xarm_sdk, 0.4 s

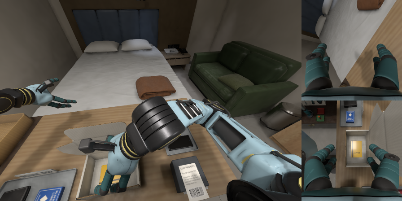R 223 87 1046, 1 58 -82, 100 -1 0, 80, tips 19 -48 131, 19 48 131, -19 49 131, -19 -49 131. L 580 348 1047, 79 -19 -58, -59 -48 -65, 112, tips 19 66 131, 19 -66 131, -19 -66 131, -19 66 131. Base. Camera 133 -12 1369, 70 -13 -70, -18 -98 0
right.set_servo_cartesian([223.1, 87.5, 1046.3, 179.8, -35.2, 89.4])
right.set_gripper_position(605)
right.move_thumb(18.6, -47.6, 130.8)
right.move_index(18.6, 48.1, 131.1)
right.move_middle(-18.6, 48.8, 131.3)
right.move_ring(-18.6, -49.0, 131.2)
left.set_servo_cartesian([580.4, 347.6, 1046.6, -132.0, -29.7, -79.6])
left.set_gripper_position(850)
left.move_thumb(18.6, 66.0, 131.1)
left.move_index(18.6, -66.1, 131.0)
left.move_middle(-18.6, -66.1, 131.0)
left.move_ring(-18.6, 66.0, 131.1)
base.move(0.0, 0.0, 0.0)

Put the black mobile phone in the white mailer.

right.set_servo_cartesian([270.5, 0.4, 1093.2, 179.9, -35.2, 89.3])
right.set_gripper_position(566)
right.move_thumb(18.6, -46.3, 130.6)
right.move_index(18.6, 46.7, 131.1)
right.move_middle(-18.6, 46.8, 131.2)
right.move_ring(-18.6, -45.9, 131.2)
left.set_servo_cartesian([580.4, 347.3, 1046.7, -132.0, -29.6, -79.5])
left.move_thumb(18.6, 66.1, 131.0)
left.move_index(18.6, -66.2, 131.0)
left.move_middle(-18.6, -66.2, 131.0)
left.move_ring(-18.6, 66.2, 131.0)
